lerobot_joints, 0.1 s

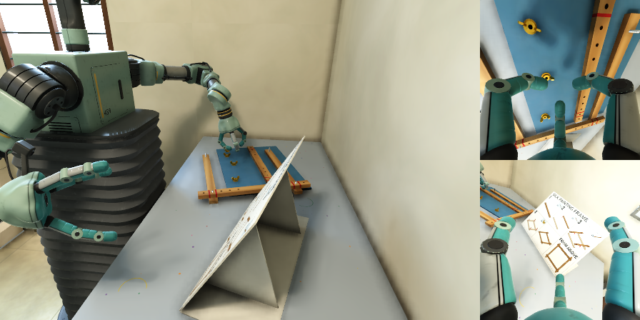R joints -35 27 64 132 -82 71 -155, 295 -396 244, 86 51 -7, 50 -86 -4, 142, tips 0 -82 147, 71 41 147, -71 41 147. L joints 84 57 -99 124 -146 91 92, 461 272 76, 29 4 -95, 65 72 23, 42, tips 0 29 132, 25 -14 133, -25 -15 133. Torso joints 382. Base. Camera 583 -795 500, -9 91 -41, 99 11 1
{"right_j1.pos": -35.5, "right_j2.pos": 27.4, "right_j3.pos": 64.1, "right_j4.pos": 131.8, "right_j5.pos": -82.4, "right_j6.pos": 70.9, "right_j7.pos": -155.4, "right_grip.pos": 100, "right_thumb_x.pos": 0.0, "right_thumb_y.pos": -81.8, "right_thumb_z.pos": 146.7, "right_index_x.pos": 70.7, "right_index_y.pos": 40.8, "right_index_z.pos": 146.7, "right_middle_x.pos": -70.7, "right_middle_y.pos": 40.8, "right_middle_z.pos": 146.7, "left_j1.pos": 83.8, "left_j2.pos": 56.8, "left_j3.pos": -99.3, "left_j4.pos": 124.4, "left_j5.pos": -145.7, "left_j6.pos": 91.3, "left_j7.pos": 92.0, "left_grip.pos": 29, "left_thumb_x.pos": 0.0, "left_thumb_y.pos": 29.1, "left_thumb_z.pos": 132.4, "left_index_x.pos": 24.7, "left_index_y.pos": -14.3, "left_index_z.pos": 132.8, "left_middle_x.pos": -25.1, "left_middle_y.pos": -14.6, "left_middle_z.pos": 132.7, "t1.pos": 381.6, "forward.pos": 0.0, "left.pos": 0.0, "turn_left.pos": 0.0}

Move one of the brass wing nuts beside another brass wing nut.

{"right_j1.pos": -35.4, "right_j2.pos": 27.5, "right_j3.pos": 64.0, "right_j4.pos": 131.8, "right_j5.pos": -82.5, "right_j6.pos": 70.9, "right_j7.pos": -155.3, "right_grip.pos": 100, "right_thumb_x.pos": 0.0, "right_thumb_y.pos": -81.8, "right_thumb_z.pos": 146.7, "right_index_x.pos": 70.7, "right_index_y.pos": 40.8, "right_index_z.pos": 146.8, "right_middle_x.pos": -70.7, "right_middle_y.pos": 40.8, "right_middle_z.pos": 146.8, "left_j1.pos": 85.6, "left_j2.pos": 65.9, "left_j3.pos": -104.4, "left_j4.pos": 131.0, "left_j5.pos": -148.1, "left_j6.pos": 90.0, "left_j7.pos": 77.7, "left_grip.pos": 29, "left_thumb_x.pos": 0.0, "left_thumb_y.pos": 28.5, "left_thumb_z.pos": 133.1, "left_index_x.pos": 24.5, "left_index_y.pos": -14.0, "left_index_z.pos": 133.1, "left_middle_x.pos": -25.3, "left_middle_y.pos": -14.1, "left_middle_z.pos": 132.2, "t1.pos": 381.6, "forward.pos": -0.1, "left.pos": 0.2, "turn_left.pos": 0.0}
